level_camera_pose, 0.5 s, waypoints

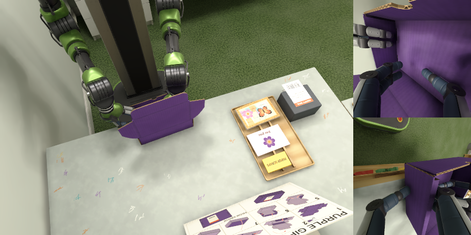R -257 946 495, 55 83 6, 75 -53 40, 5, tips 0 -11 141, 12 11 145, -12 10 146. L -141 938 490, -58 72 -39, 69 69 24, 39, tips 0 29 145, 12 -27 146, -12 -27 147. Base. Camera 974, -7 88 47, 100 8 0
R436737374555583506575447540005t500500500i500500500m500500500 L465734372442572461569569524039t500500500i500500500m500500500 B500500500

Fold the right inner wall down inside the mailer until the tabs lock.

R436736374548588502580455540000t500522489i500484493m500477488 L461723370436565459562575522070t500531500m500499500
